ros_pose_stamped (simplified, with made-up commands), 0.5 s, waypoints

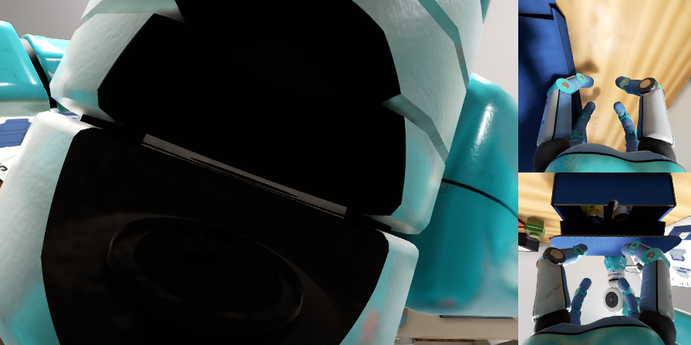R 365 -13 199, 76 3 -65, 43 73 53, 65, tips 0 -39 123, 40 0 123, 0 39 123, -39 0 123. L 581 36 76, 26 1 -96, 66 73 18, 46, tips 0 29 123, 30 0 123, 0 -30 124, -29 0 123. Base. Head -8 39. Camera 161 -12 358, 77 -11 -63, -14 -99 0
right_pose: {position: {x: 0.3654, y: -0.0126, z: 0.1990}, orientation: {x: 0.329, y: 0.847, z: 0.167, w: 0.383}}
right_gripper: {position: 0.0650}
right_thumb: {thumb_x: 0.0000, thumb_y: -0.0393, thumb_z: 0.1233}
right_index: {index_x: 0.0395, index_y: 0.0000, index_z: 0.1233}
right_middle: {middle_x: 0.0000, middle_y: 0.0391, middle_z: 0.1231}
right_ring: {ring_x: -0.0394, ring_y: 0.0000, ring_z: 0.1229}
left_pose: {position: {x: 0.5810, y: 0.0358, z: 0.0764}, orientation: {x: 0.364, y: 0.922, z: 0.052, w: 0.122}}
left_gripper: {position: 0.0456}
left_thumb: {thumb_x: 0.0000, thumb_y: 0.0295, thumb_z: 0.1233}
left_index: {index_x: 0.0295, index_y: 0.0000, index_z: 0.1235}
left_middle: {middle_x: 0.0000, middle_y: -0.0296, middle_z: 0.1236}
left_ring: {ring_x: -0.0289, ring_y: 0.0000, ring_z: 0.1233}
base: {forward: 0.0000, left: 0.0000, turn_left: 0.000}
head: {pan: -0.141, tilt: 0.681}

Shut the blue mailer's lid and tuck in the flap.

right_pose: {position: {x: 0.3988, y: -0.0115, z: 0.2034}, orientation: {x: 0.332, y: 0.859, z: 0.153, w: 0.358}}
right_gripper: {position: 0.0643}
right_thumb: {thumb_x: 0.0000, thumb_y: -0.0388, thumb_z: 0.1233}
right_index: {index_x: 0.0390, index_y: 0.0000, index_z: 0.1232}
right_middle: {middle_x: 0.0000, middle_y: 0.0388, middle_z: 0.1229}
right_ring: {ring_x: -0.0395, ring_y: 0.0000, ring_z: 0.1230}
left_pose: {position: {x: 0.5800, y: 0.0353, z: 0.0758}, orientation: {x: 0.364, y: 0.922, z: 0.052, w: 0.122}}
left_gripper: {position: 0.0488}
left_index: {index_x: 0.0311, index_y: 0.0000, index_z: 0.1233}
left_middle: {middle_x: 0.0000, middle_y: -0.0318, middle_z: 0.1232}
left_ring: {ring_x: -0.0303, ring_y: 0.0000, ring_z: 0.1235}
base: {forward: -0.0001, left: 0.0000, turn_left: 0.000}
